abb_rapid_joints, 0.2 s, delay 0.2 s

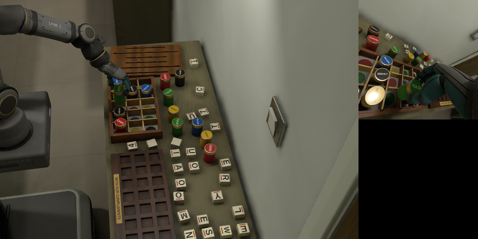R joints -48 -2 -24 128 -49 45 93, 424 69 129, 0 0 -100, 81 -59 0, 32, tips 13 16 105, 18 61 105, 3 61 105. Torso joints 489. Base. Camera 409 -987 1139, 14 66 -74, 98 -17 3
MoveAbsJ [-48.3,-2.1,-24.0,128.0,-49.2,45.0,93.3], vmax, fine, tool0;
g_MoveTo 32.2;
Set_thumb [12.9,16.1,104.5];
Set_index [18.1,61.1,105.1];
Set_middle [3.4,60.7,105.2];
Set_torso [488.8];
Set_base [0.0,0.0,0.0];

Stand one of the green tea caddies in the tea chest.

MoveAbsJ [-49.3,0.2,-22.4,129.2,-49.9,44.0,97.9], vmax, fine, tool0;
g_MoveTo 17.3;
Set_thumb [13.8,29.1,102.3];
Set_index [17.6,53.3,103.4];
Set_middle [3.6,56.8,103.4];
Set_base [0.0,-0.1,0.0];
